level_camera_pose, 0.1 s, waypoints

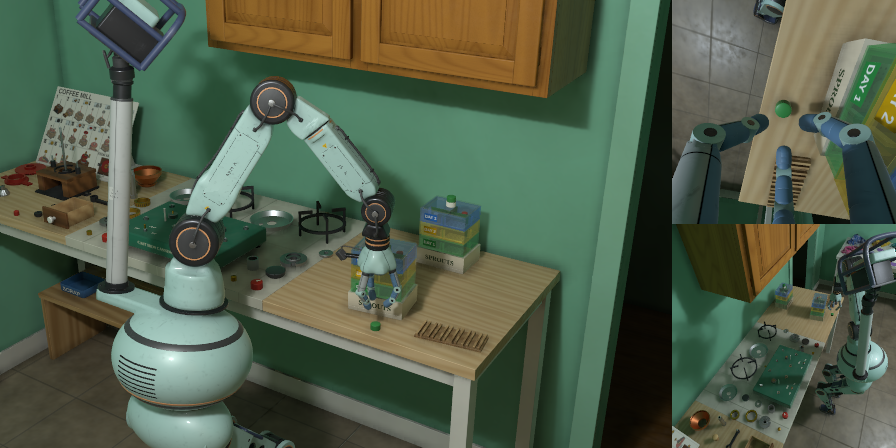R 100 1035 1862, 0 100 0, 71 0 70, 37, tips 0 -27 146, 23 13 146, -23 13 147. Base. Camera 1116, 0 41 91, 100 0 0
R525759715500600500571500570037t500500500i500500500m500500500 B500500500

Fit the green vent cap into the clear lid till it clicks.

R525766715500600501571500570038 B500501500
